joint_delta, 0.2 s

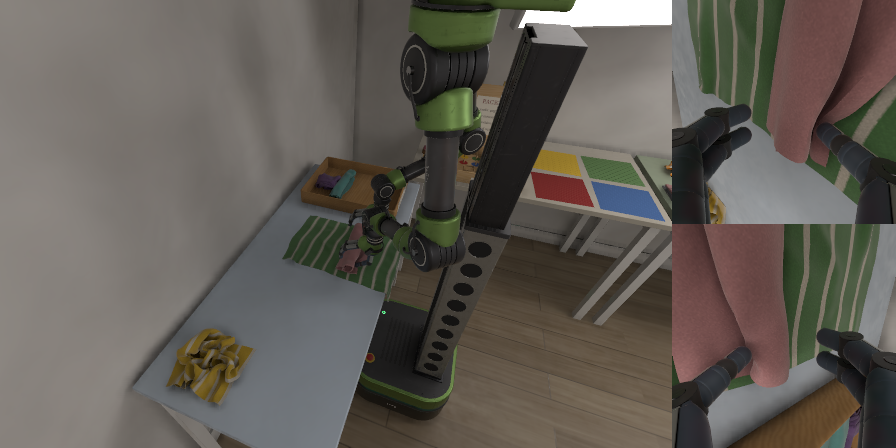R joints -36 -25 93 1 -71 28, 309 -103 850, 61 8 -79, 78 10 61, 59, tips 0 -38 146, 12 37 147, -12 37 146. L joints -50 -23 92 2 -70 57, 284 81 849, 60 8 -79, -79 -11 -61, 59, tips 0 39 146, 12 -37 147, -12 -37 147. Torso joints 844. Base. Camera 38 882 1760, 27 -70 -66, -94 -35 0

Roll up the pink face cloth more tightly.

R522513503510471485501t500499499i500501500m500500499 L542507510512474440501t500500500i500500500m500500500
